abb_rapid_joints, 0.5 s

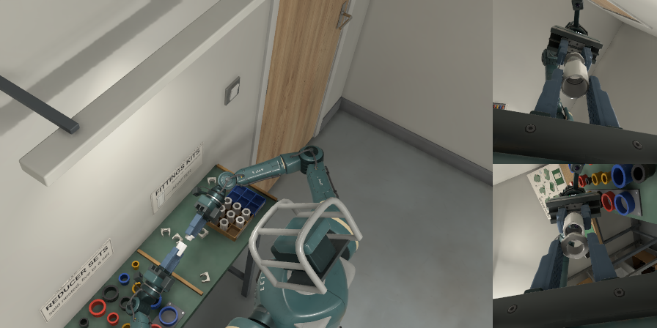R joints 78 53 -89 106 -34 38 -157, 441 -43 225, 0 94 -34, -13 -34 -93, 30. L joints 44 41 -69 89 1 55 161, 443 31 199, -1 -94 34, 21 33 92, 29. Torso joints 477. Base. Camera -111 683 1764, 29 -55 -78, -83 -55 8
T_ROB_R: MoveAbsJ [78.4,53.3,-89.1,106.2,-33.6,38.1,-156.6], vmax, fine, tool0;
T_ROB_R: g_MoveTo 30.1;
T_ROB_L: MoveAbsJ [44.0,41.2,-68.8,88.8,1.1,55.1,161.1], vmax, fine, tool0;
T_ROB_L: g_MoveTo 29.1;
Set_torso [476.6];
Set_base [0.0,0.0,0.0];

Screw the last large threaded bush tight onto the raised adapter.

T_ROB_R: MoveAbsJ [77.7,49.8,-89.7,105.2,-35.0,35.4,-155.7], vmax, fine, tool0;
T_ROB_R: g_MoveTo 25.0;
T_ROB_L: g_MoveTo 24.6;
Set_base [-0.2,-0.1,0.0];
